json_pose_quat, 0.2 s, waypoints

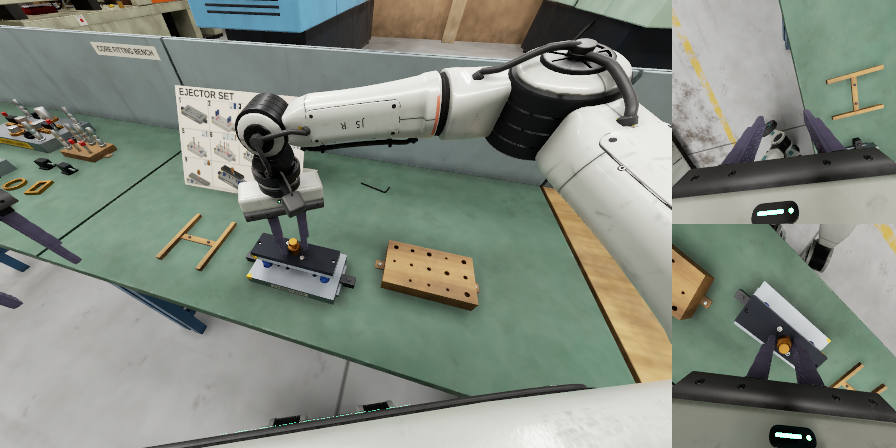R 437 47 107, 0 1 -100, -16 99 1, 33. L 376 441 171, 0 0 -100, 87 -50 0, 72. Base. Head -7 49. Camera 148 -9 497, 65 -8 -75, -12 -99 0
{"right": {"position": [0.437, 0.047, 0.107], "rotation": [0.001, -0.082, 0.997, 0.004], "gripper": 0.033}, "left": {"position": [0.376, 0.441, 0.171], "rotation": [0.000, 0.866, 0.500, 0.001], "gripper": 0.072}, "base": [0.000, 0.000, 0.000], "head": [-0.119, 0.851]}

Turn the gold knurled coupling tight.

{"right": {"position": [0.437, 0.046, 0.107], "rotation": [-0.001, -0.316, 0.949, 0.000], "gripper": 0.032}, "left": {"rotation": [0.000, 0.868, 0.497, 0.001]}}
